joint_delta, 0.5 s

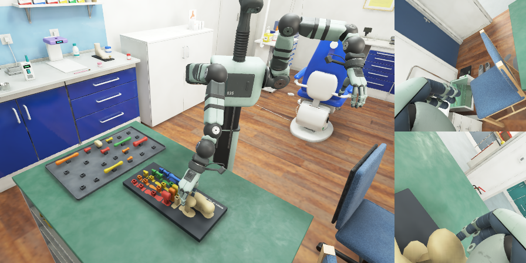R joints 115 -13 -9 78 16 -12 42, 633 -251 93, -2 -4 -100, 78 -63 1, 29, tips 13 11 104, 12 68 106, 5 37 62, -9 34 55. L joints 158 -16 -69 106 -70 -25 1, 436 353 428, 0 0 -100, -100 0 0, 81, tips 13 10 103, 18 -89 104, 3 -89 105, -11 -90 102. Torso joints 829. Base. Camera 1260 -281 796, -84 7 -54, 5 100 5

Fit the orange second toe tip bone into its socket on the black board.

R630568451714362668324483t500508500i500489500m500500501r501500500 L500500501500500500501500
